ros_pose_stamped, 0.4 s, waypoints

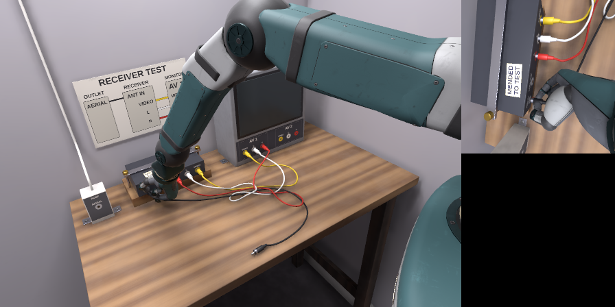R 784 -20 43, 84 32 -44, -27 -46 -85, 0, tips 16 35 106, 19 56 108, 6 45 62. Camera 151 368 568, 54 -66 -52, -80 -59 -8
pose: {position: {x: 0.7836, y: -0.0197, z: 0.0430}, orientation: {x: -0.769, y: 0.358, z: -0.369, w: 0.379}}
gripper: {position: 0.0001}
thumb: {thumb_x: 0.0156, thumb_y: 0.0354, thumb_z: 0.1056}
index: {index_x: 0.0185, index_y: 0.0563, index_z: 0.1079}
middle: {middle_x: 0.0061, middle_y: 0.0448, middle_z: 0.0623}

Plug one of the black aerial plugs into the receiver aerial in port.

pose: {position: {x: 0.7923, y: -0.0227, z: 0.0440}, orientation: {x: -0.768, y: 0.357, z: -0.371, w: 0.380}}
gripper: {position: 0.0000}
thumb: {thumb_x: 0.0203, thumb_y: 0.0528, thumb_z: 0.0962}
index: {index_x: 0.0226, index_y: 0.0388, index_z: 0.0957}
middle: {middle_x: 0.0061, middle_y: 0.0448, middle_z: 0.0624}
